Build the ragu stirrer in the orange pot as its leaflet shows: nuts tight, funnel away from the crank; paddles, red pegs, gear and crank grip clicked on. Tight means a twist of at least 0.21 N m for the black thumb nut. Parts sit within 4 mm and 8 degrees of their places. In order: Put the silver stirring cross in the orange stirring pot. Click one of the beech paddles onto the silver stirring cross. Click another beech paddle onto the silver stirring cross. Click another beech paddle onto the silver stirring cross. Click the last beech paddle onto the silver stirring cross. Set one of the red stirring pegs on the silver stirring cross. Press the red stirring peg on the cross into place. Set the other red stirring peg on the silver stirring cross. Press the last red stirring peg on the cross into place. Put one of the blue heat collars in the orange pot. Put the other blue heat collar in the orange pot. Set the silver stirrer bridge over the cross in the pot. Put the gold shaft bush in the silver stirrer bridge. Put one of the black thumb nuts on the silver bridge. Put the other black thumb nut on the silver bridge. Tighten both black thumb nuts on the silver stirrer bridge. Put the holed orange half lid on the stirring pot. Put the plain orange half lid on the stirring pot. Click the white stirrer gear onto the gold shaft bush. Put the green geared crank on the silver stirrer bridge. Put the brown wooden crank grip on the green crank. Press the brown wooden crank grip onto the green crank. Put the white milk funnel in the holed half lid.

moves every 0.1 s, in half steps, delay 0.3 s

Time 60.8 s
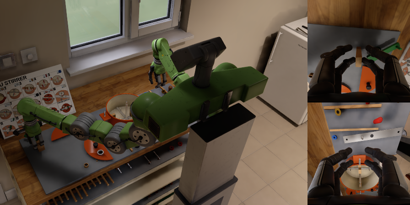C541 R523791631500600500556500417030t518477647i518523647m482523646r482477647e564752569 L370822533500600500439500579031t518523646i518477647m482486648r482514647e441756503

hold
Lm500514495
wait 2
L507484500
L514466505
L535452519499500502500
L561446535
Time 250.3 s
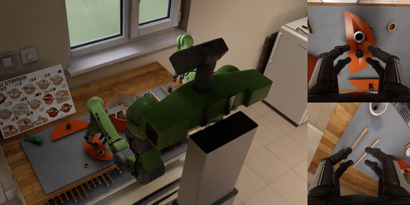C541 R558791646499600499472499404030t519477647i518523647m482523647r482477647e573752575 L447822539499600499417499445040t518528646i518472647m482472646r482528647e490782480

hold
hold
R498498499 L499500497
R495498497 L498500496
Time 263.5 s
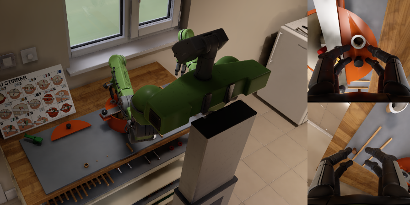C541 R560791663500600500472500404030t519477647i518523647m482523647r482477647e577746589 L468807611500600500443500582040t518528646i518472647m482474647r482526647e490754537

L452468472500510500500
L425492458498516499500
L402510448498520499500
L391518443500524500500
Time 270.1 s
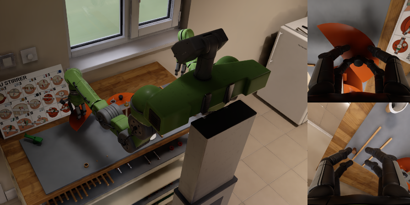C541 R560791662500600500472500404030t519477647i518523647m482523647r482477647e577746589 L419806578500600501430500572040t518528646i518472647m482485649r482514648e468756519

L603478512498404496500
L604490511499402497500
L604494511498404499500
L604496511498404496500
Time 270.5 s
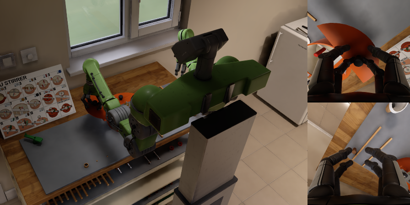C541 R560791663500600500472500404030t519477647i518523647m482523647r482477647e577746589 L441794581500600501400500509040t518528646i518472647m482485649r482514648e479756518

L603496512499404497500
L603496512498404499500
L601498511498404499500
L600500510499408497500
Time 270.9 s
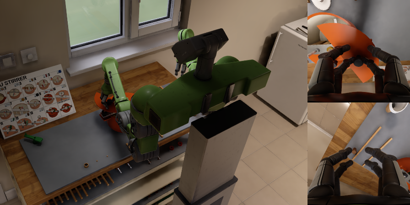C541 R560791663500600500472500404030t519477647i518523647m482523647r482477647e577746589 L464793584500600501419501441040t518528646i518472647m482485649r482514648e490759517

L591502509501416498500
L570514504501434498500
L549526502501452498500
L526532501499472497500
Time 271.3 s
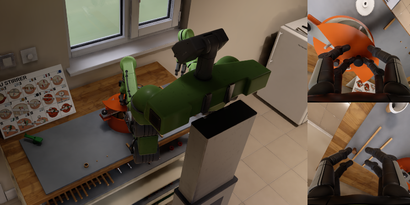C541 R560791663500600500472500404030t519477647i518523647m482523647r482477647e577746589 L485793587499600500476500403040t518528646i518472647m482485649r482514648e499758516

L510528500501488498500
L502516497
L501504496
L501498496500500500500
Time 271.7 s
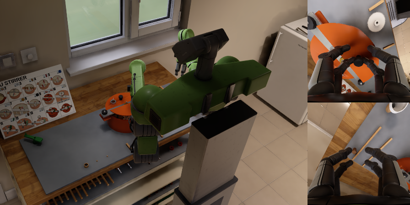C541 R560791663500600500472500404030t519477647i518523647m482523647r482477647e577746589 L495799588500600500508500400040t518528646i518472647m482485649r482514648e503763516

L499496497
hold
hold
hold
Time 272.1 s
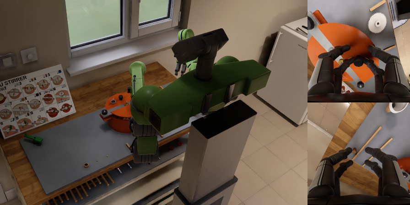C541 R560791663500600500472500404030t519477647i518523647m482523647r482477647e577746589 L495801588500600500508500400040t518528646i518472647m482485649r482514648e503766516

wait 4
L498500496
hold
hold
hold
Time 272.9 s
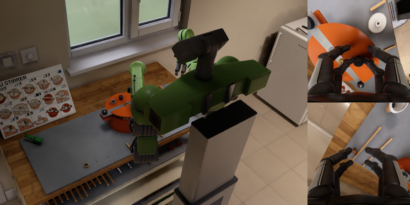C541 R560791663500600500472500404030t519477647i518523647m482523647r482477647e577746589 L495800588500600500508500400040t518528646i518472647m482485649r482514648e503766516

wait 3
L498506499
L497516501
L498520499e498512503
L498518499e500508500
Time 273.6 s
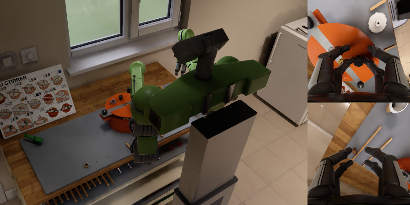C541 R560791663500600500472500404030t519477647i518523647m482523647r482477647e577746589 L495801588500600500508500400040t518528646i518472647m482485649r482514648e503766516

L499516497e499506497
L501512496e500504500
hold
hold
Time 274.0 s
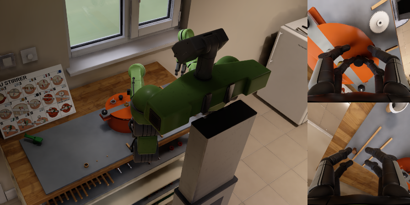C541 R560792663500600500472500404030t519477647i518523647m482523647r482477647e577746589 L494805589500600500508500400040t518528646i518472647m482485649r482514648e503768516

L499498497
hold
hold
Lm500491500r500508500
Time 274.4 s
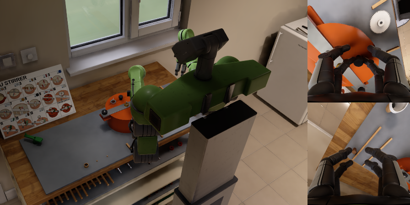C541 R560791663500600500472500404030t519477647i518523647m482523647r482477647e577746589 L494807589500600500508500400040t518528646i518472647m482485649r482514648e503769516

Lm500489500r500511500
Lm500490499r500510499
Lm500490499r500511499
L499500497m500496499r500505499
Lm500499499r500501499
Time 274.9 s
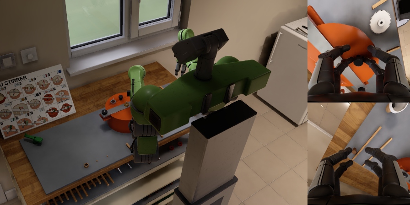C541 R560791663500600500472500404030t519477647i518523647m482523647r482477647e577746589 L494807589500600500508500400040t518528646i518472647m482478649r482521648e503769516

hold
hold
Lm500501500
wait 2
L499484497t500499500i500501500m500499500r500501500
L501466496
L506450495500510500500
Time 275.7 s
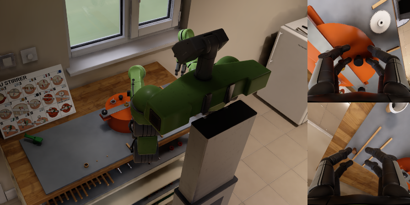C541 R560791663500600500472500404030t519477647i518523647m482523647r482477647e577746589 L494807589500600500508500400040t518528646i518472647m482474647r482526647e503769516

L516448491500524500500
L531462487500548500500
L544482482500570500500
L549498475500582500500
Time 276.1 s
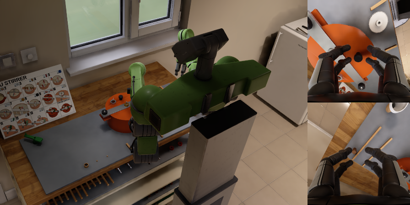C541 R560792663500600500472500404030t519477647i518523647m482523647r482477647e577746589 L495801588500600500505500400038t518527646i518473647m482473647r482527647e503765516

L546510468500586500500
L542516463500590500500
L535516459500590500500
Re499498502 L529518454498590499500e507516461
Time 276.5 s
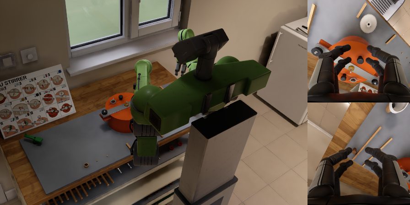C541 R560791663500600500472500404030t519477647i518523647m482523647r482477647e577746589 L503796585500600501459500409038t518527646i518473647m482473647r482527647e506760512

L525526449498588499500
L518544449500582500500
L511560452499574502500
L507582458499556502500
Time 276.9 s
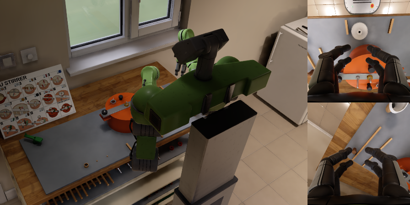C541 R560791663500600500472500404030t519477647i518523647m482523647r482477647e577746589 L511800577500600501411500455038t518527646i518473647m482473647r482527647e509762503

L503590471500538500500
L500572483498522499500
L500546490
L501520496501502498500
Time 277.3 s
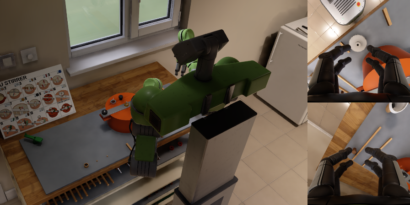C541 R560791662499600500472500404030t519477647i518523647m482523647r482477647e577746589 L514813567499600500400499508038t518527646i518473647m482473647r482527647e509769492

L501506496
hold
hold
hold
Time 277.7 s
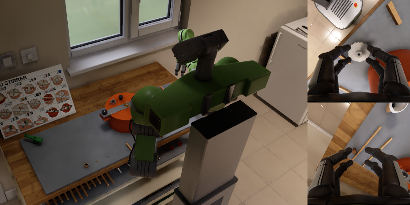C541 R560792663500600500472500404030t519477647i518523647m482523647r482477647e577746589 L515824565500600500402500518038t518527646i518473647m482473647r482527647e509774489

hold
hold
L498514499e500496500
L498530499
L497536498
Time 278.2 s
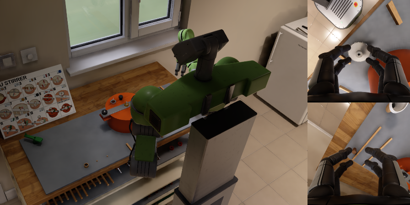C541 R560791663500600500472500404030t519477647i518523647m482523647r482477647e577746589 L515824565501600500402501518038t518527646i518473647m482473647r482527647e509775489

L498532499502500501500
L498518499
L499506497
hold
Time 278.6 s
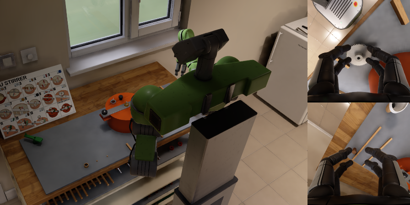C541 R560791663499600500472500404030t519477647i518523647m482523647r482477647e577746589 L514831565500600500402500518038t518527646i518473647m482473647r482527647e509776489

hold
Lm500509500r500491500
Lm500511500r500490501
Lm500511500r500489501
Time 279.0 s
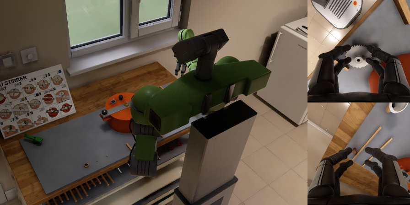C541 R560791663500600500472500404030t519477647i518523647m482523647r482477647e577746589 L514832565500600500402500518038t518527646i518473647m482473647r482527647e509777488

Lm500510500r500490500
Lm500511499r500490499
Lm500514497r500485496
Lm500515496
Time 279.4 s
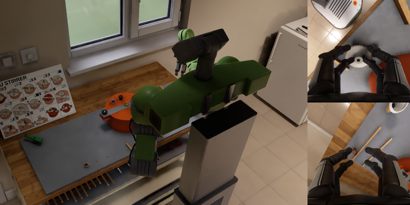C541 R560791663500600500472500404030t519477647i518523647m482523647r482477647e577746589 L514832565500600500402500518038t518527646i518473647m482482648r482519648e509777488

Lm500514496
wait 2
L499484497
L499462497
L501428503
L501402506
L503386514499502502500e503456538
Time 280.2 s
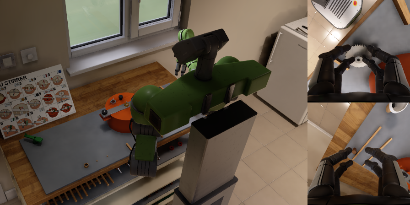C541 R560791663500600500472500404030t519477647i518523647m482523647r482477647e577746589 L514831565500600500402500518038t518527646i518473647m482483649r482517649e509776488

Re499502502 L505384525499506502500e504456554
L506406548498510499500
L504432568498514499500
L493448592500520500500
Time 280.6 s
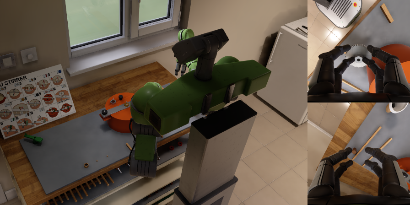C541 R560791663500600500472500404030t519477647i518523647m482523647r482477647e577746589 L514812567500600501402500519038t518527646i518473647m482483649r482517649e509769492

L479452609503526499500
L453452601503532499500
L425454577503534499500
L396468545503534499500
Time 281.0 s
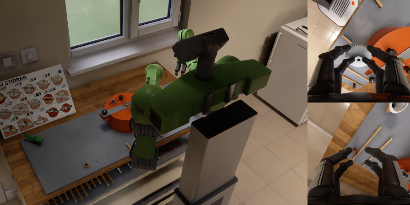C541 R560791663500600500472500404030t519477647i518523647m482523647r482477647e577746589 L515796582500600499404500529038t518527646i518473647m482483649r482517649e510758509

L382484516504532501500
L385496494504526501500
L402506484502520501500
L435516485502512501500
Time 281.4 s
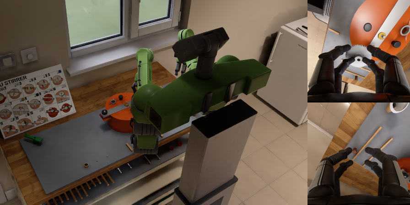C541 R560792663499600500472500404030t519477647i518523647m482523647r482477647e577746589 L500788600500600498414501552038t518527646i518473647m482483649r482517649e505746526

Re499502504 L468522490e487510494
L489516495502502501500
L498506496
hold
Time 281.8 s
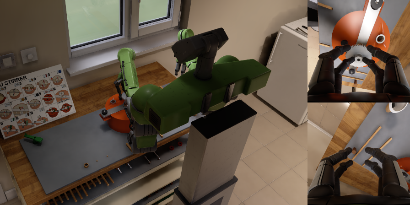C541 R560791662500600500472500404030t519477647i518523647m482523647r482477647e577746589 L480789598501600500423501564038t518527646i518473647m482483649r482517649e496746525

hold
hold
hold
hold
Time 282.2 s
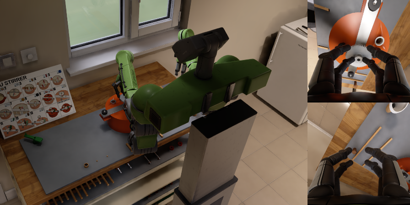C541 R560792663499600500472500404030t519477647i518523647m482523647r482477647e577746589 L478791598500600500424500565038t518527646i518473647m482483649r482517649e496747524

hold
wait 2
L498510496498500499500
L498522496498500496500
L498526499
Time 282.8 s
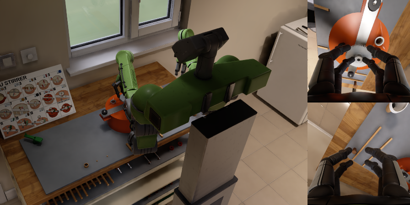C541 R560791663500600500472500404030t519477647i518523647m482523647r482477647e577746589 L478791598500600500424500565038t518527646i518473647m482483649r482517649e496747524

L499526497499500497500
L501526496
L499524497
L498520496
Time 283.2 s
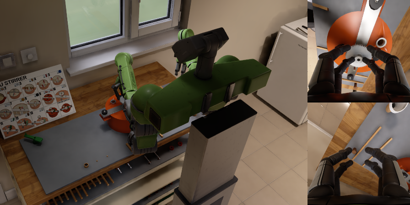C541 R560791663500600500472500404030t519477647i518523647m482523647r482477647e577746589 L478796598502600499424502565038t518527646i518473647m482483649r482517649e495749525

L498516496
L499514497
L501512496
hold
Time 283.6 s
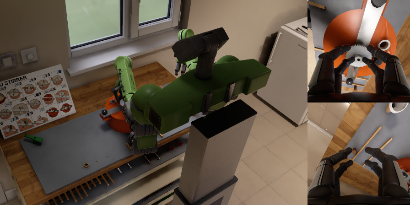C541 R560791663500600500472500404030t519477647i518523647m482523647r482477647e577746589 L478801598502600499424503565038t518527646i518473647m482483649r482517649e495752525

hold
L499510497
hold
hold
L501504496
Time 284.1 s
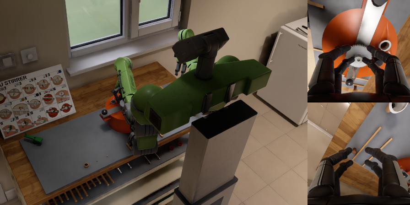C541 R560791662499600500472500404030t519477647i518523647m482523647r482477647e577746589 L478802598503600500424502565038t518527646i518473647m482483649r482517648e495753524

L501500496
L499496497
L499492497
hold
hold
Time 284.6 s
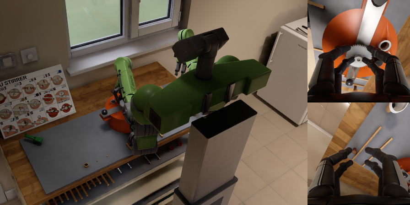C541 R560792663500600500472500404030t519477647i518523647m482523647r482477647e577746589 L478802598503600499424503565038t518527646i518473647m482483649r482517648e495753525

hold
Lm500489500r500511500
Lm500488500r500512500
Lm500489499r500511499
L501500496
Lm500500498r500500499
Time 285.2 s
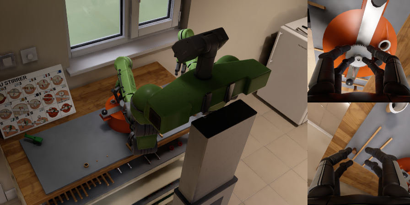C541 R560791663500600500472500404030t519477647i518523647m482523647r482477647e577746589 L478801598502600498424503565038t518527646i518473647m482481650r482518649e495752525

Lm500502498
Lr500498499
Lm500501499
hold
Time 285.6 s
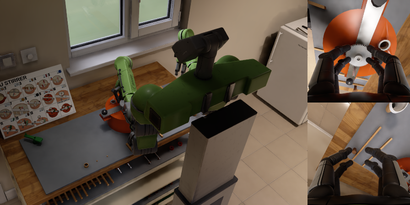C541 R560791663500600500472500404030t519477647i518523647m482523647r482477647e577746589 L478801598502600499424503565038t518527646i518473647m482473648r482527648e495752525

hold
L496482495t500502500i500498500m500497500r500503500
L490466493500504500500
L469464486500512500500
L442472475500520500500
L408486464500530500500
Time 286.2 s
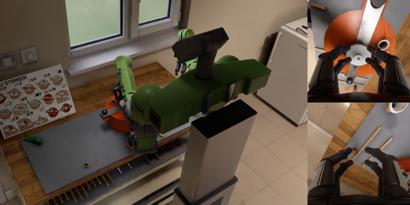C541 R560791663500600500472500404030t519477647i518523647m482523647r482477647e577746589 L477799598502600499424503565040t518528646i518472647m482473647r482527647e495752525

L384500454502540501500
L373504449502546501500e446500487
L370504450502546501500e444504490
L370504450501546503500e441496494
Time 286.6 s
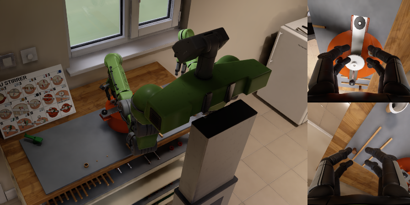C541 R560791663499600500472500404030t519477647i518523647m482523647r482477647e577746589 L462794592502600498437503578042t518529646i518471647m482471647r482529647e490747523

Re498496503 L371504451501546503500e437496496
Re498494503 L371504451501546503500e433498498
L371504448501546503500
L371504448503546502500
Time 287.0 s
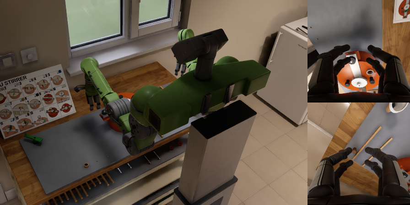C541 R560791663500600500472500404030t519477647i518523647m482523647r482477647e577747589 L434796581502600499468502595042t518529646i518471647m482471647r482529647e478746520

L370504450503546502500
L377504452503544502500
L393502458502540504500
L422502469502528504500
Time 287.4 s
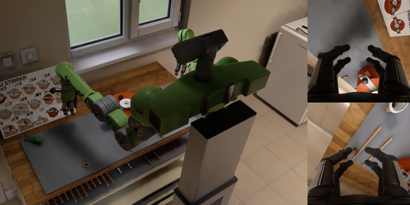C541 R560791663499600500472500404030t519477647i518523647m482523647r482477647e577746589 L405797571501600499502501600042t518529646i518471647m482471647r482529647e463743518

L454498483502516504500
L481498492501508503500
hold
hold
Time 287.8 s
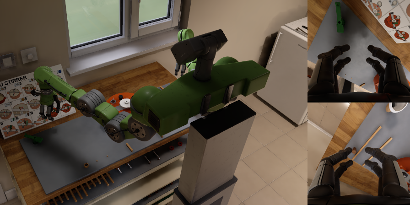C541 R560791662500600500472500404030t519477647i518523647m482523647r482477647e577746589 L384798563501600500527500596042t518529646i518471647m482471647r482529647e448736517

L503498499
hold
B500508500
B501523500
